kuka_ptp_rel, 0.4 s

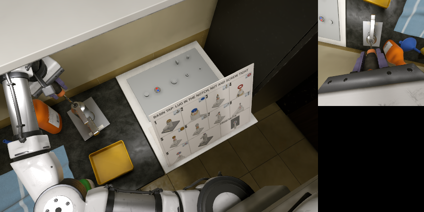R joints -65 105 77 74 -104 -105 143, 760 256 288, 1 -4 -100, -43 90 -4, 31. Torso joints 681. Base. Camera 339 104 871, 34 -17 -92, -48 -88 -1

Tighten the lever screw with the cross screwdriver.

PTP_REL {A1 0.19, A2 0.83, A3 -0.39, A4 -0.66, A5 -0.51, A6 -0.53, A7 -6.32}
GRIP(22.0)
